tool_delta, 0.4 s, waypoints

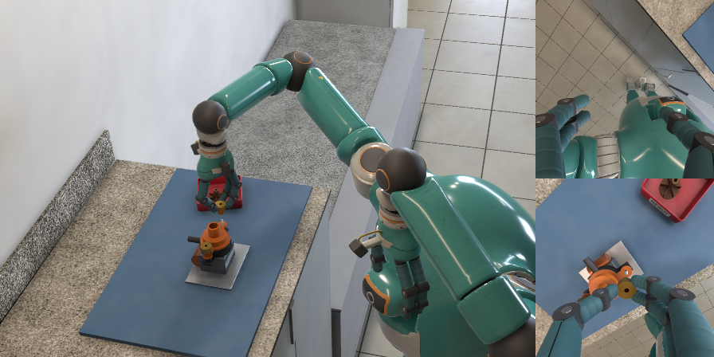R -182 1207 1443, -1 100 -1, 76 1 65, 14, tips 0 -16 145, 12 16 146, -12 15 146. L 147 988 952, -1 100 0, -40 0 92, 92, tips 0 55 145, 12 -54 147, -12 -54 147. Base. Camera 2288, -4 62 78, 100 6 0

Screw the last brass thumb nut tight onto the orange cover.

R503500524500500493486t500510496i500494498m500490496 L500500500500500500501t500500500i500500500m500500500 B500500500
